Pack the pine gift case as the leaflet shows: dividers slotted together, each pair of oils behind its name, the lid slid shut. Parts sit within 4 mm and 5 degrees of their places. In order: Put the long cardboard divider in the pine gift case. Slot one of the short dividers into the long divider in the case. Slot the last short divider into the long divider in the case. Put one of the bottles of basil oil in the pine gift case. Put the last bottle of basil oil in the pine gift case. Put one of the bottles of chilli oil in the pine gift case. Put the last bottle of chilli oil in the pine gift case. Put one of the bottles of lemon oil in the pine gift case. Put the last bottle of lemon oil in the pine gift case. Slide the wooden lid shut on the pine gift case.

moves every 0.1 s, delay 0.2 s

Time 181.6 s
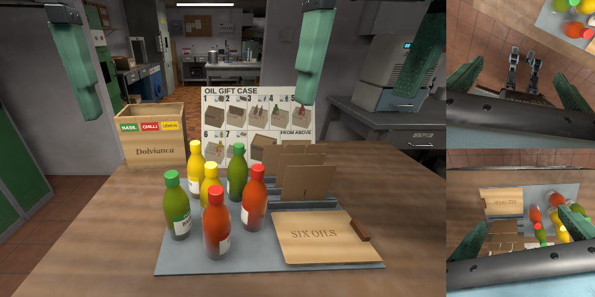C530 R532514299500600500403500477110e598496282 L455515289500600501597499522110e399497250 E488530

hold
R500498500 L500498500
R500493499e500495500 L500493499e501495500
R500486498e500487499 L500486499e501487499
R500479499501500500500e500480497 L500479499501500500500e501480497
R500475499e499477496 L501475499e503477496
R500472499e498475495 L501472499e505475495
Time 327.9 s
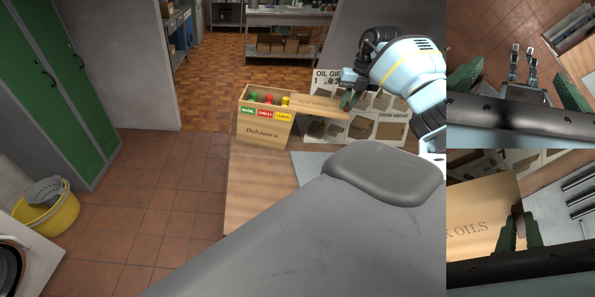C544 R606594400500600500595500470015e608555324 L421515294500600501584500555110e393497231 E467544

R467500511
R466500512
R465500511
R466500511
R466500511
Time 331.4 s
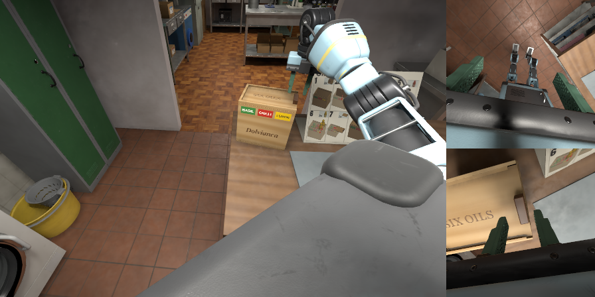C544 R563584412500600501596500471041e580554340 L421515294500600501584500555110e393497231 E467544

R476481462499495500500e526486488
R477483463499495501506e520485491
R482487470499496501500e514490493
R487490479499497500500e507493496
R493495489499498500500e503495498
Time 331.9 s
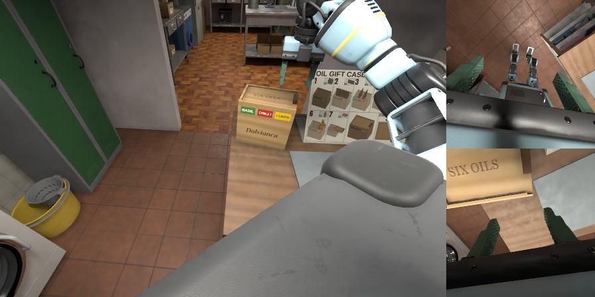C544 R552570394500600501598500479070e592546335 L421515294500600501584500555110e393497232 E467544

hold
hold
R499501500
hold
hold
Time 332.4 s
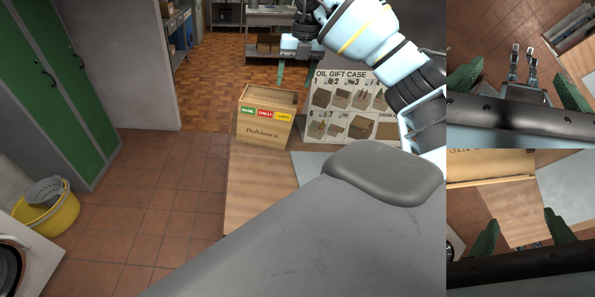C544 R549567388500600501598500482070e594544334 L421515294500600501584500555110e393497231 E467544

hold
hold
hold
hold
hold
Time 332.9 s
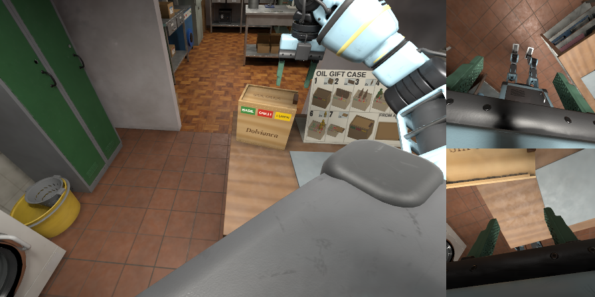C544 R549567388500600500598500482070e594544334 L421515294500600501584500555110e393497231 E467544

hold
hold
hold
hold
hold
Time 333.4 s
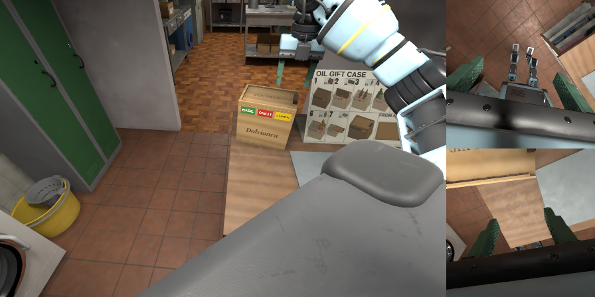C544 R549567388500600500598500482070e594544334 L421515294500600501584500555110e393497231 E467544

done
